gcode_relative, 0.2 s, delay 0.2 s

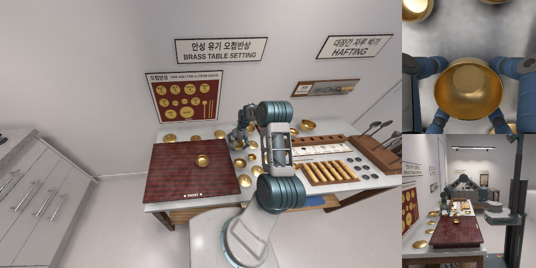R 603 -158 35, 0 0 -100, 66 75 -1, 84, tips 0 -52 157, 51 0 157, 0 50 157, -51 0 157. Base. Camera 20 155 781, 69 -6 -72, -9 -100 0

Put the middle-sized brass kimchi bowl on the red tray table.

G91 G1 X-1.3 Y5.1 Z30.5 A0.0 B0.0 C0.0 S68.2
